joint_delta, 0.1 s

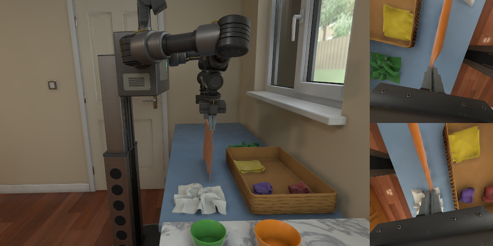R joints 94 28 -108 135 -70 -9 99, 366 -163 1054, -1 10 -99, 100 8 0, 2. L joints 96 12 -109 134 -69 -12 124, 343 87 1054, 1 -10 -99, -100 -9 -1, 2. Torso joints 895. Base. Camera 332 -1137 1299, -9 97 -22, 100 8 -2

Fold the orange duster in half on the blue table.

R533502519517493541521498 L533508523519496540517498
